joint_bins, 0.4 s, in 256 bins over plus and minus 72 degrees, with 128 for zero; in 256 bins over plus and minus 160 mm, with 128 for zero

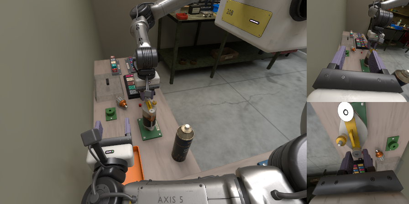R joints 64 18 -93 101 64 -84 -5, 428 -6 168, 0 0 -100, 100 -1 0, 28. L joints 56 41 -76 60 -14 78 -110, 571 210 268, -12 -99 0, -99 12 0, 62. Torso joints 523. Base. Camera 542 468 591, -21 -69 -69, -96 27 3

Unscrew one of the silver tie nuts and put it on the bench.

116 127 141 130 119 117 213 75 128 128 128 128 128 128 128 168 128 128 128 128
